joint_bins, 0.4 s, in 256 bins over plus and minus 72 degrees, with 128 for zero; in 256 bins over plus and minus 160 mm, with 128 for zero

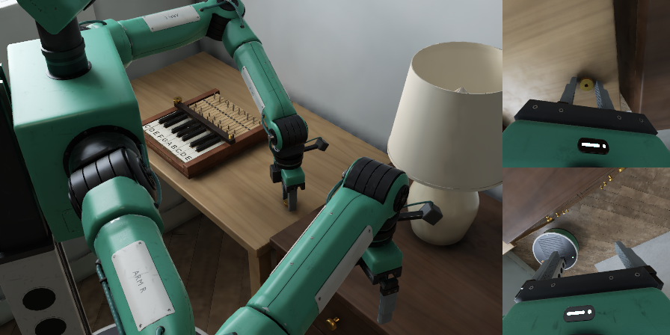R joints 17 87 -4 121 -86 103 -149, 416 -480 1058, 0 0 -100, 0 -100 0, 110. L joints 87 21 -116 104 -100 65 -99, 495 47 797, -1 0 -100, -9 -100 0, 36. Torso joints 639. Base. Camera 61 -1060 1824, 23 76 -61, 94 -33 -5

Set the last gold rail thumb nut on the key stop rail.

128 128 128 128 128 128 128 255 128 128 128 128 128 128 128 1 128 128 128 128
